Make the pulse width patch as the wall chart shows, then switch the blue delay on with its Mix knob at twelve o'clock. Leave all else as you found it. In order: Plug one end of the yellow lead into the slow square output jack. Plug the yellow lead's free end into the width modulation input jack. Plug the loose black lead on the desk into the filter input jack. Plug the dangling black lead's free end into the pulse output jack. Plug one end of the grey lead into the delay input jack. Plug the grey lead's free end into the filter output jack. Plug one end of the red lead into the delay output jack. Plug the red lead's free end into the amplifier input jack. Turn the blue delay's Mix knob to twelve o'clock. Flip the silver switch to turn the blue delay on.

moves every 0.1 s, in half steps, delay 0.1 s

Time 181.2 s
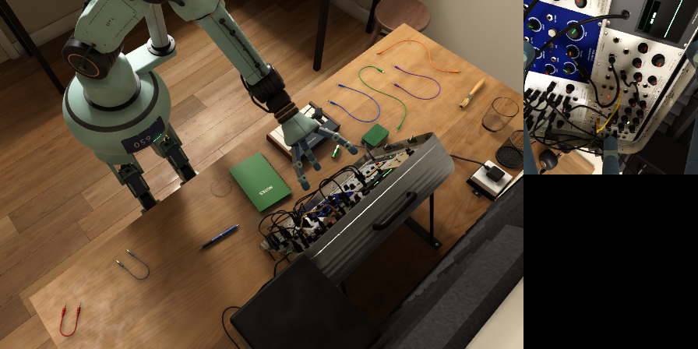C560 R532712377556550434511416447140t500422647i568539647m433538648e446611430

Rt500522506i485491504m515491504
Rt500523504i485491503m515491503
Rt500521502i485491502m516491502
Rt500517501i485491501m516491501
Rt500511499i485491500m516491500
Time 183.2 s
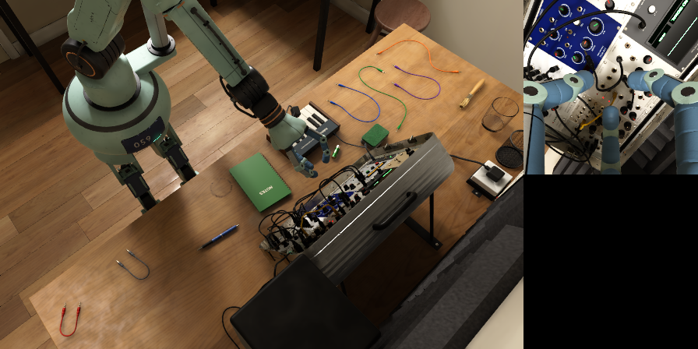C560 R525708376562567460553426459038t500473647i523514646m476514646e432602426

R496492486494462528500
R498494491496472522500
R496496491495480517500
R496498493496484515500
R498498493496486515500
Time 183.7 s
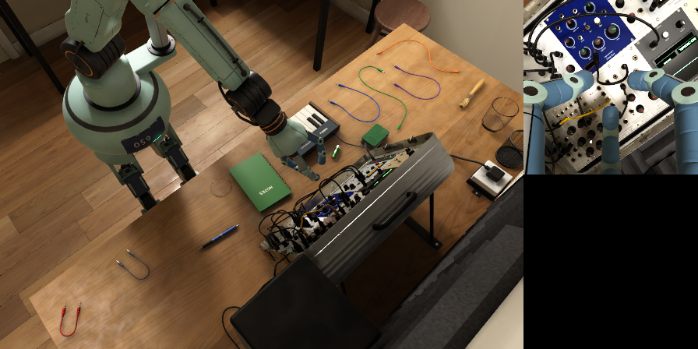C560 R524706373557578472575438479038t500473647i523514646m476514646e430602423

R498496493493480519500
R496496491491474525500
R498496491492476523500
R500496494494482515500
R499498496496490507500
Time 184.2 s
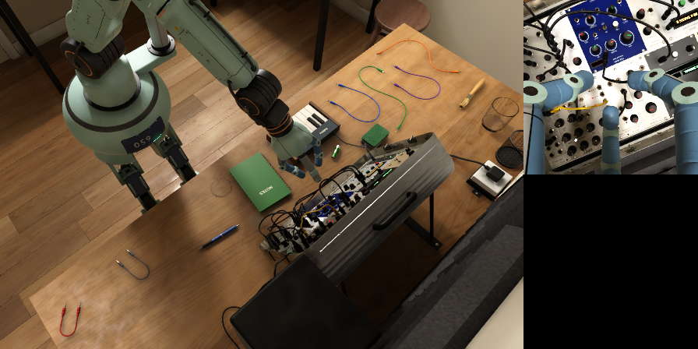C560 R523706371547585477588452499038t500473647i523514646m476514646e431604422

hold
hold
R503504497499494502500t500502500i499499500m502499500
R504510493497488503500t500504499i496498499m504498499
R506518485497480503500t500512496i487492495m513492495
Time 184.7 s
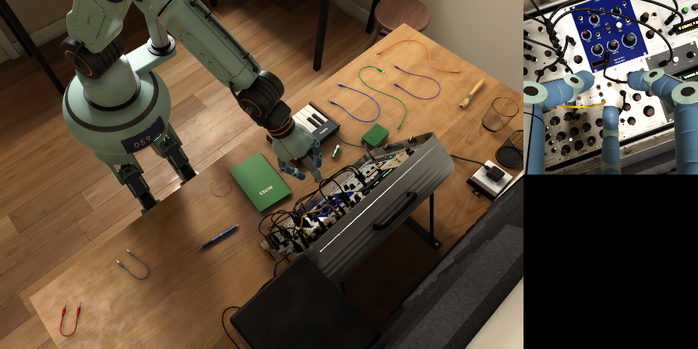C560 R523707370546586478589454505035t500475647i522513646m478513646e432605421

R509524482497474503500t500504499i496497499m504497499
R510526480496472505500t500498501i502501501m498501501
R509526484496474505500
R510524488498482501500
R511526491498492501500
